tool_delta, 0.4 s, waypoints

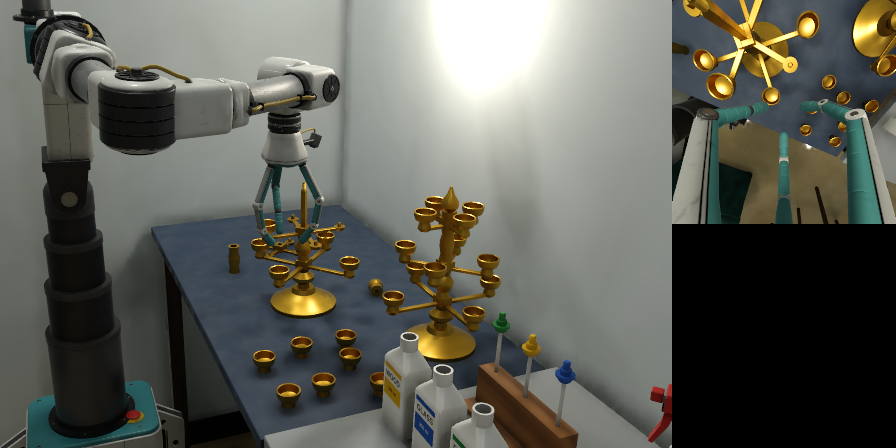R -86 514 1293, 0 100 1, 32 1 -95, 55, tips 0 -33 200, 30 17 200, -29 17 199. Base. Camera 719, 1 35 94, 100 -2 0

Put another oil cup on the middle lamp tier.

R507595642499500476500t500500500i500500500m501500500 B500500500
